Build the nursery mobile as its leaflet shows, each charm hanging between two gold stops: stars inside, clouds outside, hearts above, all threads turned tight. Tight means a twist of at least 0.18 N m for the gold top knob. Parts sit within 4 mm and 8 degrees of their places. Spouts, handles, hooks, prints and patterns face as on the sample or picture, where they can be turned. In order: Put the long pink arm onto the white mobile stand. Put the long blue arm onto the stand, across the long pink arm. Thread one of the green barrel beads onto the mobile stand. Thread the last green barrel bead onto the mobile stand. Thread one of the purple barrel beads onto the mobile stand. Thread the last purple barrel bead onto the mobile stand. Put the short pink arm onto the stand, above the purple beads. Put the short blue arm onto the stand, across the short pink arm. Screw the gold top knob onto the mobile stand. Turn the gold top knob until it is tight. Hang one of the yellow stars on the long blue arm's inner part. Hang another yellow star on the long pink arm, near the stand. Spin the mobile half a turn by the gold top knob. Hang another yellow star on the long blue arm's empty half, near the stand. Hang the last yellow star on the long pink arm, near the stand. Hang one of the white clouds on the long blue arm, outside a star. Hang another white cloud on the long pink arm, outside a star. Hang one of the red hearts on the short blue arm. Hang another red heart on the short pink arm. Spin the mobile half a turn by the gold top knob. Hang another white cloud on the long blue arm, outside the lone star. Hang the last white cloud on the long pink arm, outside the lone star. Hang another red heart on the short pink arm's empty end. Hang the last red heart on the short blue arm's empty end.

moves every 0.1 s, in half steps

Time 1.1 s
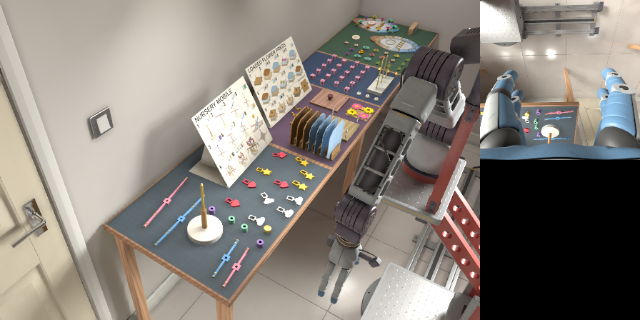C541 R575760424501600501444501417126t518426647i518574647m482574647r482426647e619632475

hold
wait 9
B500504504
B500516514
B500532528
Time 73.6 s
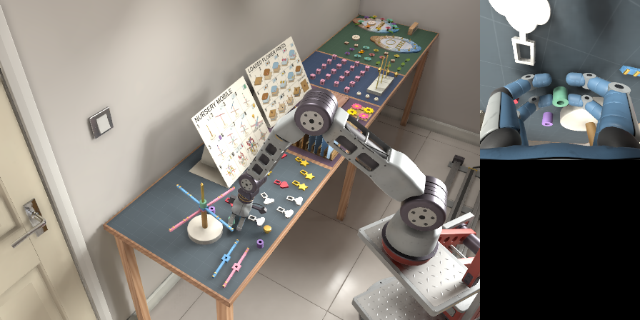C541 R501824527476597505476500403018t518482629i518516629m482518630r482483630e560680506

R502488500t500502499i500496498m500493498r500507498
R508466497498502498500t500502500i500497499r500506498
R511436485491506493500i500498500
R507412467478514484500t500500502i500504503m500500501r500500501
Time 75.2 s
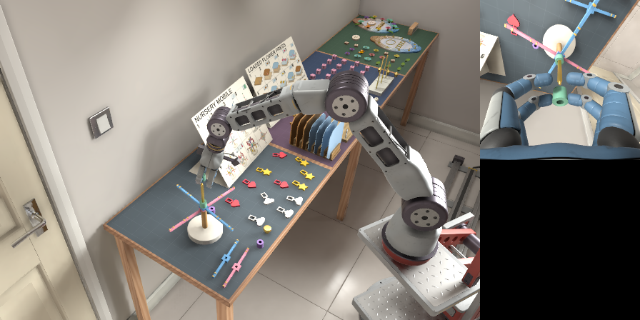C541 R477757516477597504479499402018t518483631i518517631m482518631r482482631e575658491

R494524501500500502500m500497498r500503498
R500514500r500504498
hold
hold
hold
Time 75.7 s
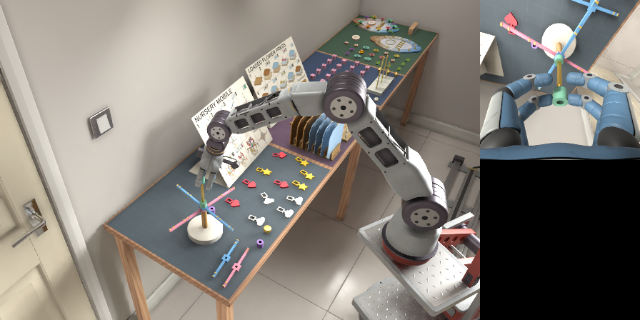C541 R476760516476597505478499402018t518483631i518517631m482518631r482482631e574659491

Rm500496499
hold
Rr500504499
Rm500496498
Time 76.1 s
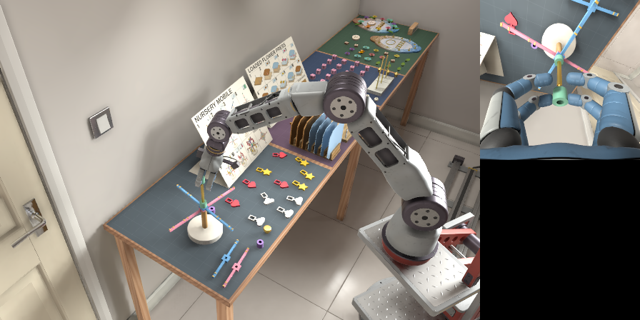C541 R476760516476597505479499402018t518483631i518517631m482518631r482482631e574659491

hold
Rr500505498
hold
hold
R500502500
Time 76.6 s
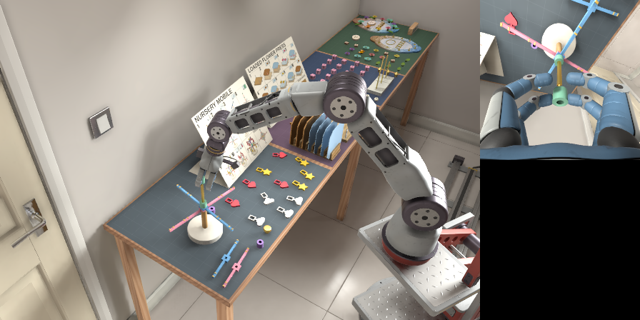C541 R476760516476597505479499402018t518483631i518517631m482518631r482482631e574659491

R502504502502500500500
R502506502
R502508500
R500510500r500505498
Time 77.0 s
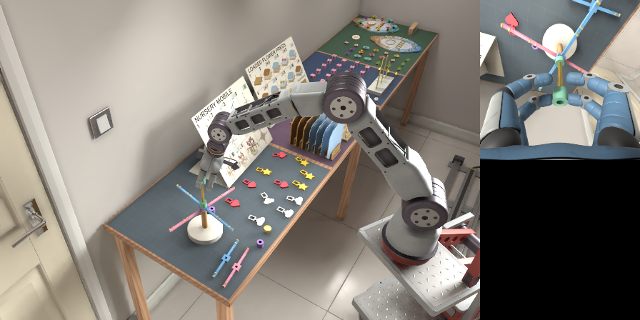C541 R476762517476597505478500402018t518483631i518517631m482518631r482482631e574659491

R500510500
R500510500m500495499
R500510500
R500512500
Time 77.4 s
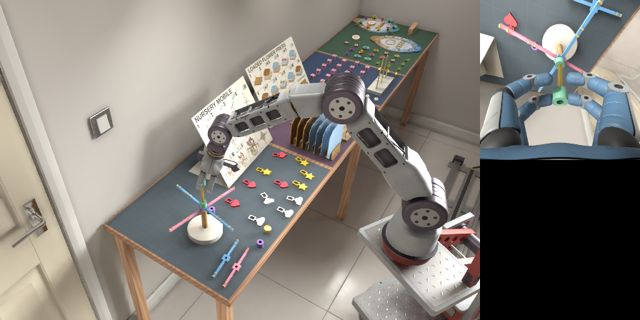C541 R476764517476597505479500402018t518483631i518517631m482518631r482482631e573659491

R500510500m500495498
R500510500
R500510500r500506498
R500510500m500495497r500506497
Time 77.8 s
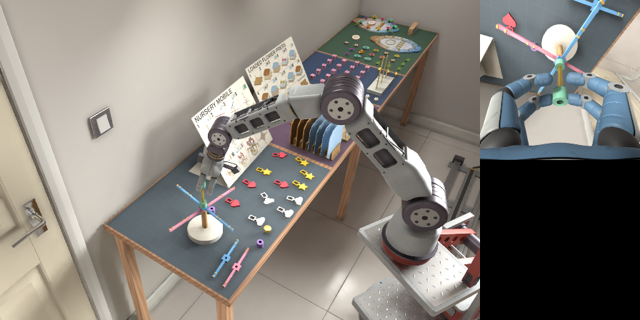C541 R476766517476597505479500402018t518483631i518517631m482518631r482483631e573660492

hold
hold
hold
R500524500
R500552500
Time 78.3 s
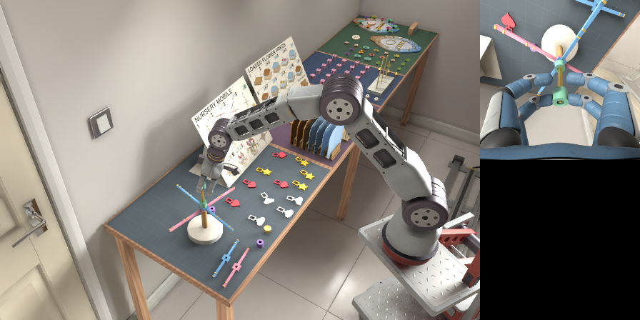C541 R476769517476597505479500402018t518483631i518517631m482518631r482483630e572661492

R500576500
R500576500
R500562502
R500542500m500494498
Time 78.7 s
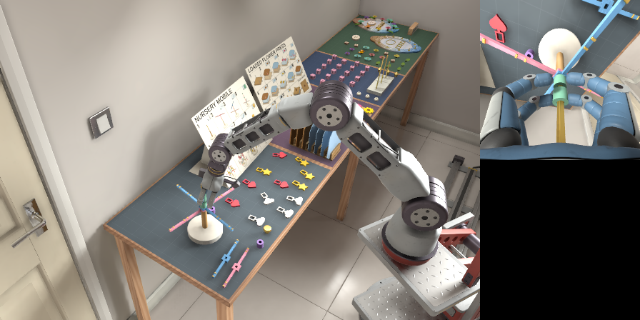C541 R477783517476597505479500402018t518483631i518517631m482518631r482483630e567666493

R500518500
hold
Rm500494497
hold
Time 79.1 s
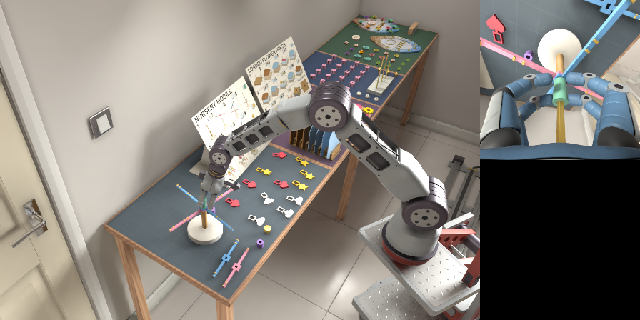C541 R477784517476597505479500402018t518483631i518517631m482518631r482483630e566667494

hold
Rt500497500i500504500m500498498r500502498
Rt500493500i500507500m500502498r500497498
Rt500492500i500508500m500505498r500494498
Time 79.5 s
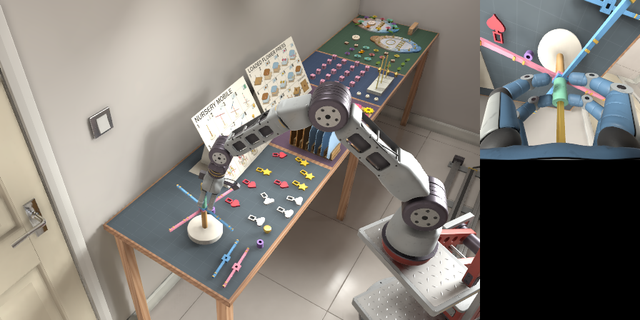C541 R477784517476597505479500402027t518478631i518521631m482519629r482481629e566667493

Rm500506499r500494499
Rm500505501r500495501
Rm500504502r500497502
hold
Rr500499501
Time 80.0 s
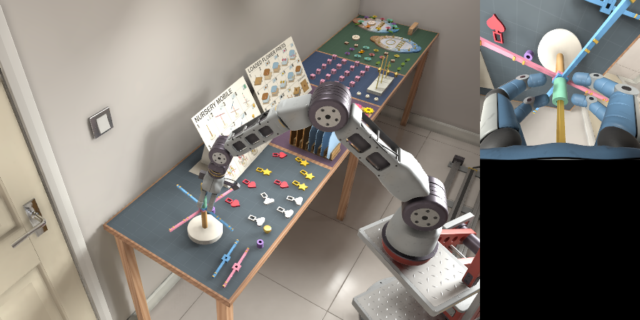C541 R477784517476597505479500402035t518474631i518525631m482525630r482475630e566667493

R512500499
R532498493
R561502489502492496500
R589514486507478487500
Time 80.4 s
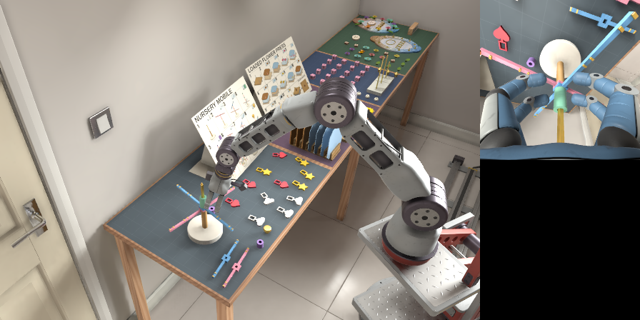C541 R483784515477597505480501402035t518474631i518525631m482525630r482475631e569664493

R609534482510464479500
R614552474512450475500
R603570461510442475500
R588582446504442480500
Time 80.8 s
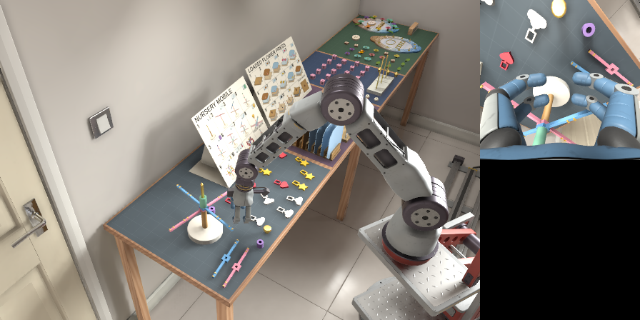C541 R507796509491599507518509402035t518474631i518525631m482525630r482475631e572660491

R571588439496450482500
R560580448493462485500
R545564462493476489500
R534546475493486493500
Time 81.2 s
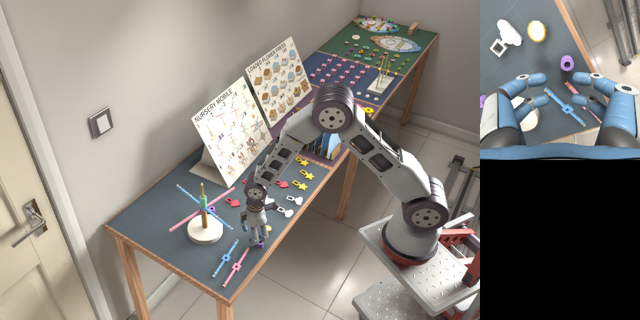C541 R519811499499600502542502409035t518474631i518525631m482525630r482475631e567665489

R523528486495492494500
R509514493498496496500
hold
hold
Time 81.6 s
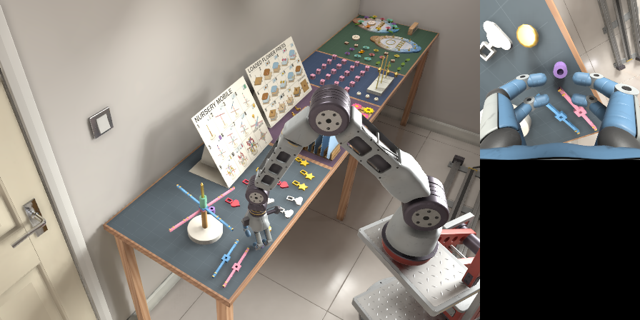C541 R521813498501600500544500410035t518474631i518525631m482525630r482475631e565667489

hold
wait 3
R498520498
R498540498
R498550498
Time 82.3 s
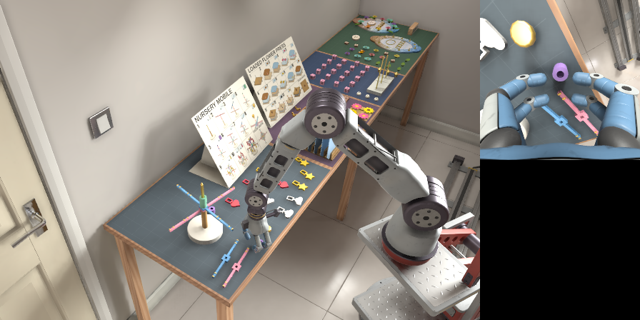C541 R520818498501600500544500410035t518474631i518525631m482525630r482475631e562670489

R500542498
R500526498
hold
R500500500
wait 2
Rt500504500i500496500m500497500r500503500
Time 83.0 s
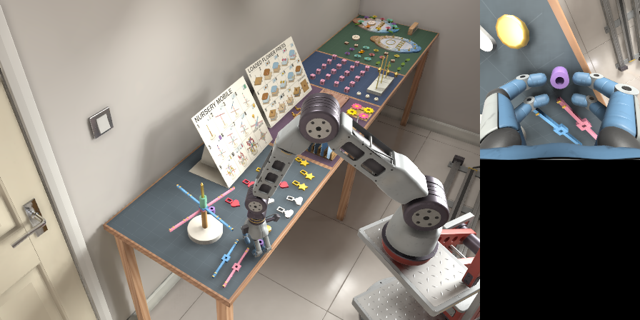C541 R520823497501600500544500410035t518474631i518525631m482525630r482475631e559674490

Rt500506500i500493500m500493500r500507500
Ri500495500r500505500
Ri500495500m500495500r500505500
Rt500502500i500495500m500495500r500505500
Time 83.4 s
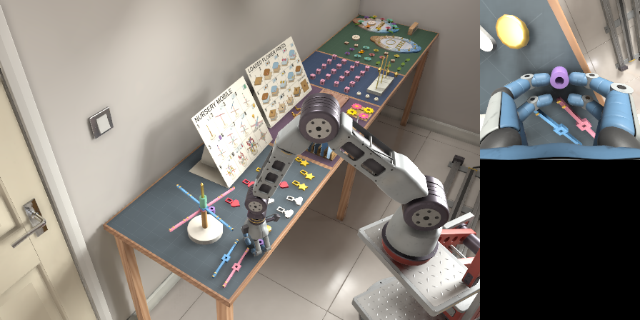C541 R520823497501600500544500410024t518480631i518520631m482519630r482481631e559674490

Rt500502500
Rt500499499i500498498m500499499r500501499
Rt500501498i500495497m500497498r500503498
R500488502500502500500
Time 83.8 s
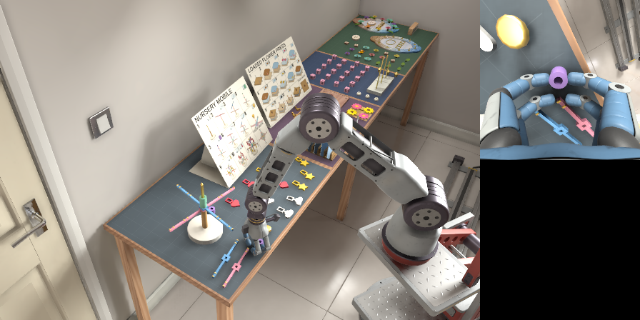C541 R520823497501600500544500410022t518479631i518518631m482516630r482484630e559674490

R498466504500504500500t500505498i500494498m500495498r500505498
R493446517500520498500m500496499
R483442538501546494500
R475442554503568490500t500504499i500494498
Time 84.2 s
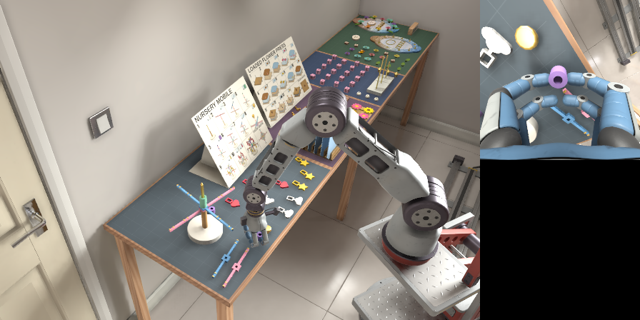C541 R519814501503600500530499405019t518481630i518516630m482511628r482489628e564669491

R469442559505578490500r500501500
R463434554507582491500
R458426544507584493500
R453416532508584495500
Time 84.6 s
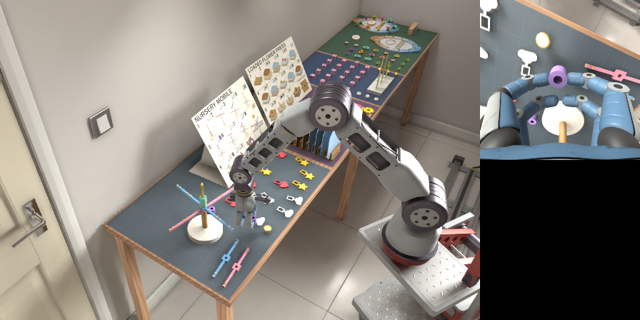C541 R512801512509600501475504403019t518481631i518516630m482511628r482490628e566667494

R452410524506584495500
R451404518506584497500
R453398512506584499500
R453396508506584499500
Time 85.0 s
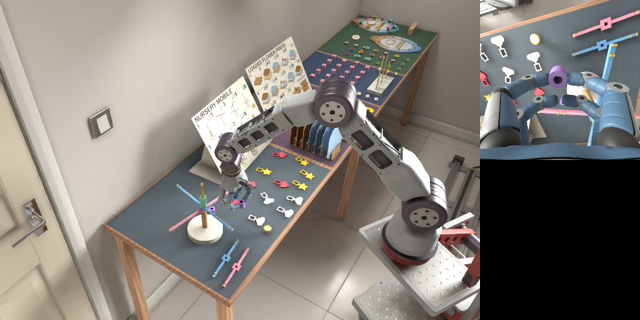C541 R502781516512599500425508434019t518481631i518516630m482511628r482490628e569664494

R448398507506584499500
R443404509506584501500
R437414512507584505500
R429430516507580507500
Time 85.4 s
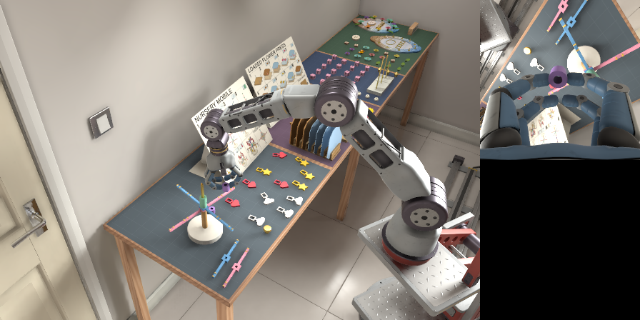C541 R490762517510600498401509487019t518481631i518516630m482510628r482490628e569664494

R426448521507574509500
R429472518505562512500
R443496515503550510500
R463516509503532508500
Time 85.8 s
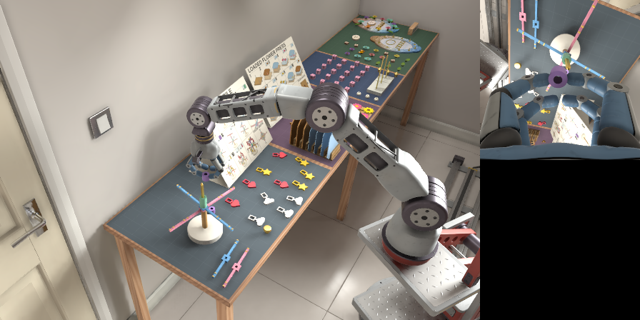C541 R476755521503600499405503531019t518481631i518516630m482510628r482490628e564670496

R482530506502516504500
R496526500
hold
hold
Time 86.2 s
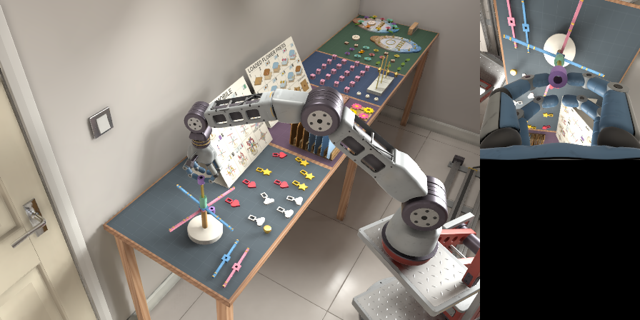C541 R474760522501600500408501538019t518481631i518516630m482510628r482490628e562673496

hold
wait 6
R500502502
R501504506498500498500
R501506506498500496500
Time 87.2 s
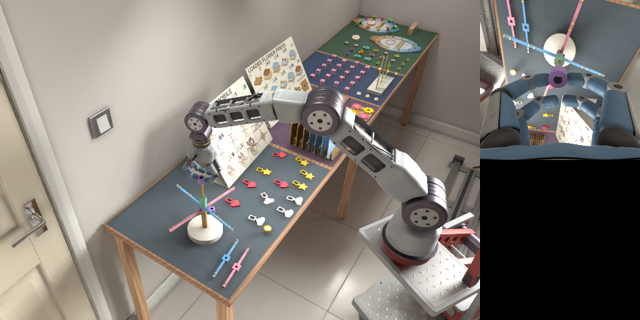C541 R474760522501600500408501538019t518481631i518516630m482510628r482490628e562673497

R500508504
R500510500
R500512500
R500512500
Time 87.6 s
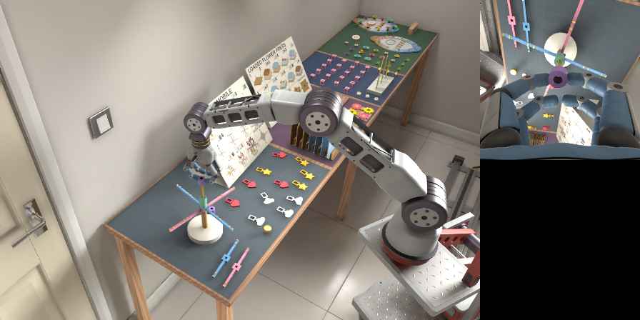C541 R474762522503600499408503538019t518481631i518516630m482510628r482490628e561674497

R500510500
R500510500
R500510498
R500512498
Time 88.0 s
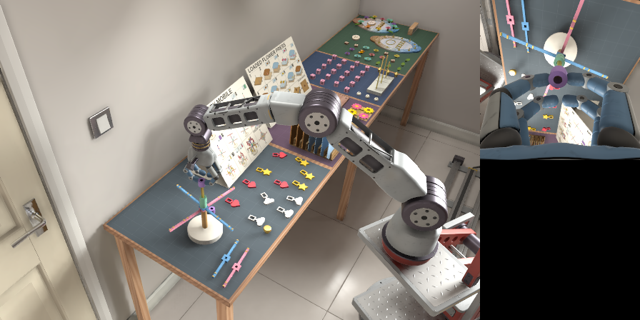C541 R474764522503600499408503538019t518481631i518516630m482510628r482490628e560675497

R500510500
R500508500
hold
hold
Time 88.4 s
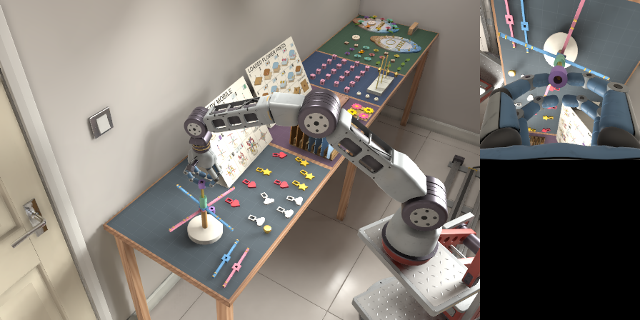C541 R474765522503600499408503538019t518481631i518516630m482510628r482490628e560675497

hold
R500518500
R500536500
R500552500
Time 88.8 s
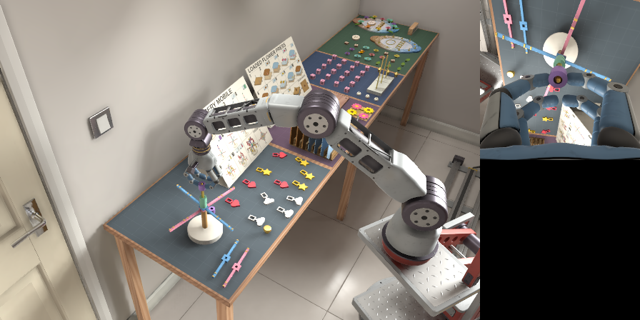C541 R474769522503600499408503538019t518481631i518516630m482510628r482490628e559676497

R500552500t500505497i500495498
R500544500
R500528500
hold
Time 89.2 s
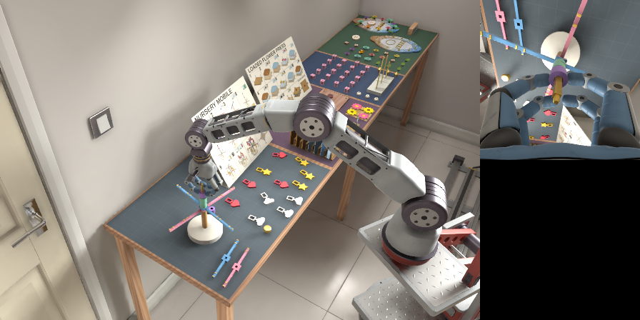C541 R474777522503600499408503538019t518481630i518517631m482510628r482490628e557679498

R500504500
Rt500503498i500494498
hold
hold
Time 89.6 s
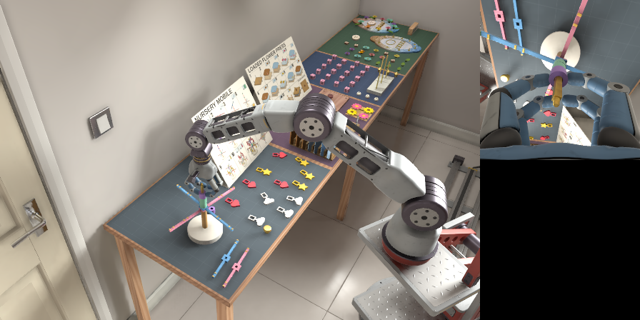C541 R474778522503600499408503538019t518481630i518517631m482510628r482490628e557679498

Rt500502499i500497499
Rt500501500i500501500
Rt500499500m500501500r500499500
hold
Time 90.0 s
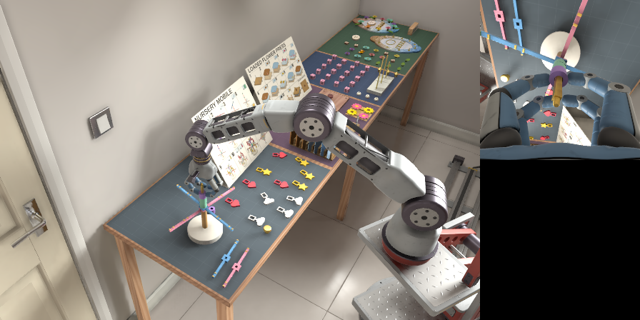C541 R474778522503600499408503538021t518481630i518518631m482511628r482490628e557679498

Rt500499500i500501500m500502500r500498500
Rt500499500m500502500r500498500
Rt500495500i500505500m500506501r500494501
Rt500493500i500508499m500511501r500488501
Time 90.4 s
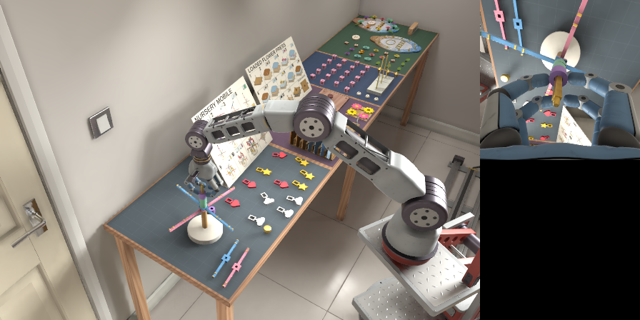C541 R474778522503600499408503538025t518478630i518519631m482513628r482487628e557679498

Rt500495500i500506499m500511502r500489502
Rt500499501
Rt500501500i500501500m500504501r500496501
Rm500502501
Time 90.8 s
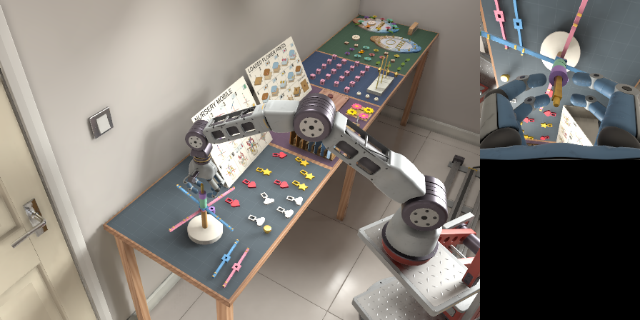C541 R474778522503600499408503538035t518474630i518525630m482524630r482475630e557679498

hold
hold
R503492510
R510476525498504500500
R516474543494520499500
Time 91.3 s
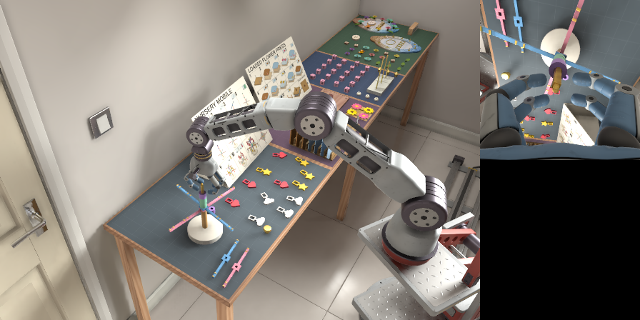C541 R476775525502600498408503540035t518475630i518525630m482525631r482475630e558678499

R521492552490548495500
R521516554485570491500
R520528548481580490500
R516536541481582490500
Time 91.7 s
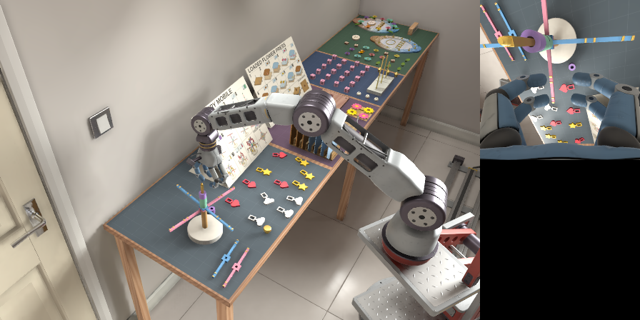C541 R479777534505599488432512572035t518475630i518525630m482525631r482475630e559682508

R509540533483584487500
R504542526483584485500
R498544520484582483500
R495546514484582483500
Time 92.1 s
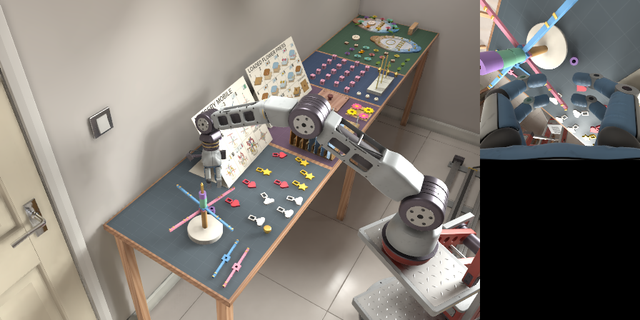C541 R480786540503596473492528596035t518475630i518525630m482525631r482475630e557690516

R491548511486582481500
R491550507484582479500
R488550503484582475500
R490550505484582473500
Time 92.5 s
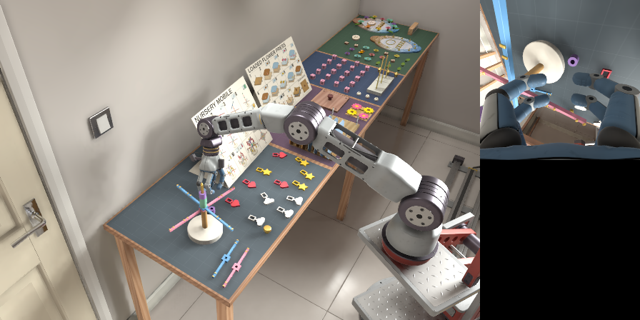C541 R478795541500593463543533584035t518475630i518525630m482525631r482475630e555700521

R492548503482580474500
R496546502479578472500
R500544504475576470500
R501540506473576468500
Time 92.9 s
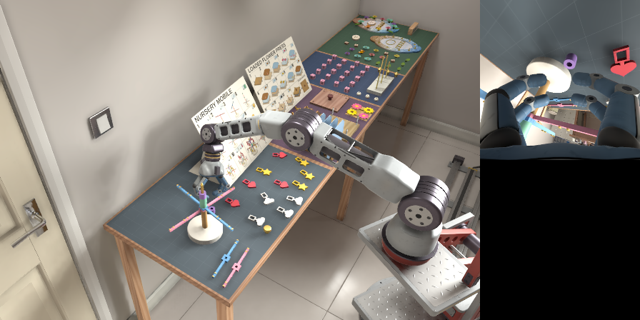C541 R477805541494587450589527537035t518475630i518525630m482525631r482475630e554710526

R505536508471574466500
R507530507469568467500
R509528505471558468500
R507520505476546474500
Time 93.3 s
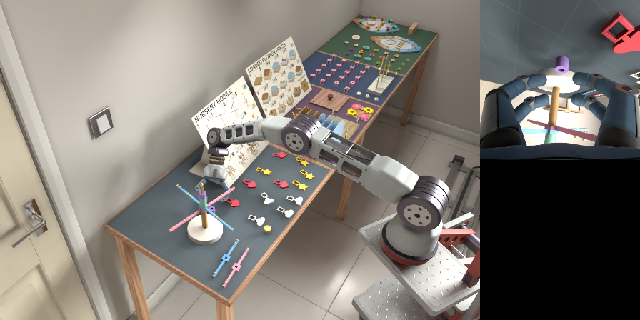C541 R478811542488578438599507490035t518475630i518525630m482525631r482475630e556719532

R503514506482534482500
R502508504487522489500
hold
hold
